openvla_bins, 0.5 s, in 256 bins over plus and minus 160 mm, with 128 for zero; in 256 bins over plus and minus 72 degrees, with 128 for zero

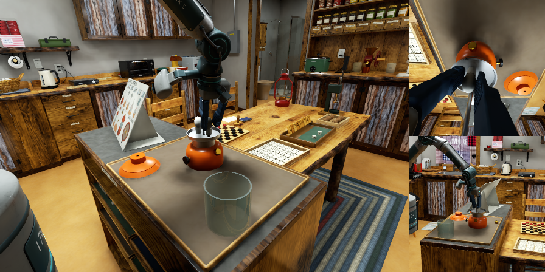R 5 -37 688, -6 79 60, -94 16 -31, 24. Camera 388, -5 -93 -37

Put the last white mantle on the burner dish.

128 133 130 128 127 128 112
